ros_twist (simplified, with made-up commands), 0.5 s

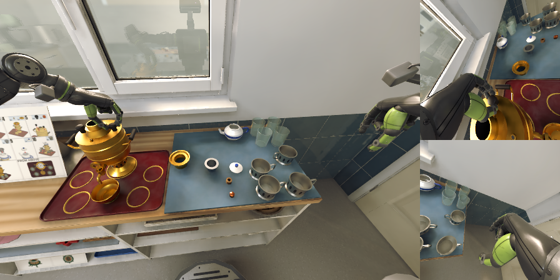R 341 -441 303, -1 -1 -100, 88 -48 0, 38, tips 15 10 124, 15 84 125, 6 43 74, -10 40 66, -22 39 60. L 553 300 243, 0 0 -100, -61 79 0, 19, tips 16 -30 124, 23 -64 125, 6 -64 125, -10 -43 56, -22 -42 51. Base. Head -6 42. Camera 104 -9 545, 74 -7 -67, -10 -100 0

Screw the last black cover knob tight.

right_twist: {linear: {x: 0.000, y: 0.000, z: 0.000}, angular: {x: 0.00, y: 0.00, z: 0.00}}
right_gripper: {position: 0.038}
right_thumb: {thumb_x: 0.000, thumb_y: 0.000, thumb_z: 0.000}
right_index: {index_x: 0.000, index_y: 0.000, index_z: 0.000}
right_middle: {middle_x: 0.000, middle_y: 0.000, middle_z: 0.000}
right_ring: {ring_x: 0.000, ring_y: 0.000, ring_z: 0.000}
right_little: {little_x: 0.000, little_y: 0.000, little_z: 0.000}
left_twist: {linear: {x: 0.000, y: -0.001, z: 0.001}, angular: {x: 0.02, y: 0.00, z: 0.61}}
left_gripper: {position: 0.026}
left_thumb: {thumb_x: 0.002, thumb_y: 0.019, thumb_z: 0.002}
left_index: {index_x: 0.000, index_y: -0.011, index_z: 0.001}
left_middle: {middle_x: 0.000, middle_y: -0.013, middle_z: 0.002}
left_ring: {ring_x: 0.000, ring_y: 0.000, ring_z: 0.000}
left_little: {little_x: 0.000, little_y: 0.000, little_z: 0.000}
cmd_vel: {linear: {x: 0.000, y: 0.000}, angular: {z: 0.000}}
head: {pan: 0.00, tilt: 0.00}
